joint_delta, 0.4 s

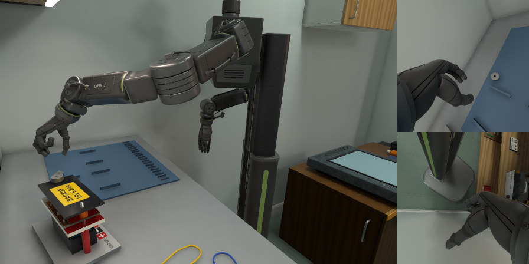R joints -58 10 -3 131 3 -72 -75, 87 -249 804, -5 -60 -80, 10 79 -60, 81, tips 13 -10 103, 18 89 104, 3 90 105, -11 90 102, -24 88 86. L joints 60 58 -75 93 47 -52 48, 582 310 979, -1 -1 -100, -100 -4 1, 36, tips 12 -15 104, 20 -63 105, 6 -64 105, -8 -34 55, -18 -33 50. Torso joints 842. Base. Camera 220 1046 1285, -6 -95 -31, -100 5 3

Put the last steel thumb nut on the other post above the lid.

Rt500500500 L464359489390393502581501t500500500i500501500m500500500r500500500l500500500 B500500500
